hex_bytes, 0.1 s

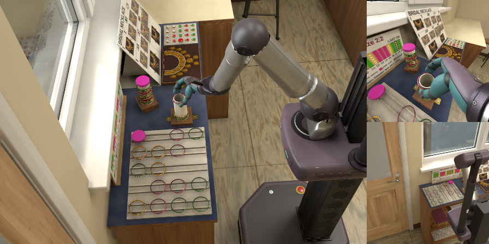R -92 1163 1050, -57 82 -8, -24 -7 97, 56, tips 15 9 124, 23 79 125, 6 81 126, -10 40 62, -22 40 56. Base. Camera 1297, -5 78 62, 100 6 0

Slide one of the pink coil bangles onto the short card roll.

7A57F487A800800800928800800800800800800800800800800800800800800800800800800
